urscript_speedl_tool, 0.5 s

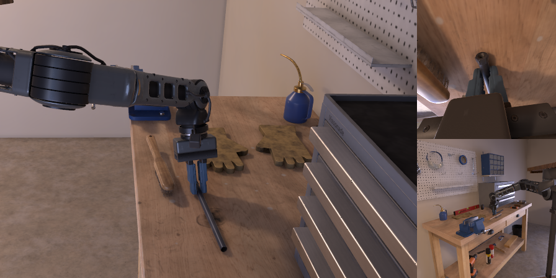R 27 673 1106, 15 95 -26, 96 -8 25, 14. Camera 1571, 3 44 90, 100 -8 0

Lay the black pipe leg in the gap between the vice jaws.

speedl(in_tool([0.095, 0.075, -0.127, -0.19, -0.06, -0.54]), a=5)
rq_move(254)
